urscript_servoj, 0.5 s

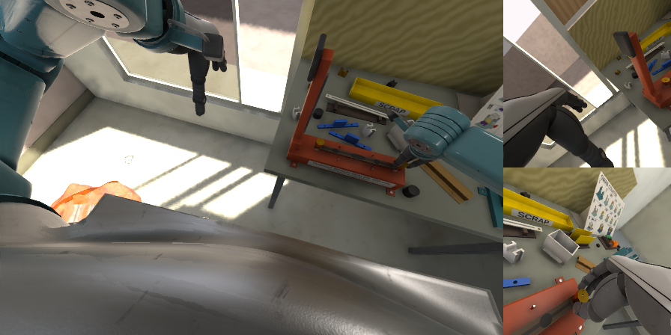R joints 58 55 -71 112 33 -105 118, 458 -351 884, 0 0 -100, 40 -92 0, 21, tips 15 24 124, 24 60 126, 6 60 126. L joints 81 42 -54 142 63 -115 81, 387 158 1107, 0 0 -100, -100 0 0, 96, tips 15 12 123, 21 -106 124, 4 -106 125. Torso joints 327. Base. Camera 121 14 1361, 42 10 -90, 24 -97 0
servoj([1.0168, 0.9512, -1.2430, 1.9505, 0.5781, -1.8277, 2.0578]) # right
rq_move(200) # right
set_thumb([0.015, 0.024, 0.124]) # right
set_index([0.024, 0.060, 0.126]) # right
set_middle([0.006, 0.060, 0.126]) # right
servoj([1.4114, 0.7266, -0.9341, 2.4737, 1.0939, -2.0125, 1.4201]) # left
rq_move(0) # left
set_thumb([0.015, 0.012, 0.123]) # left
set_index([0.021, -0.106, 0.124]) # left
set_middle([0.004, -0.106, 0.125]) # left
set_torso([0.327])
set_base([0.000, 0.000, 0.0000])

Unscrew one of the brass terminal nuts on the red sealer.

servoj([1.0336, 1.0929, -1.3115, 2.0523, 0.5332, -1.5452, 1.7880]) # right
rq_move(247) # right
set_thumb([0.016, 0.033, 0.122]) # right
set_index([0.023, 0.056, 0.124]) # right
set_middle([0.006, 0.055, 0.123]) # right
servoj([1.4140, 0.7252, -0.9325, 2.4737, 1.0968, -2.0147, 1.4211]) # left
set_base([0.000, 0.000, 0.0001])
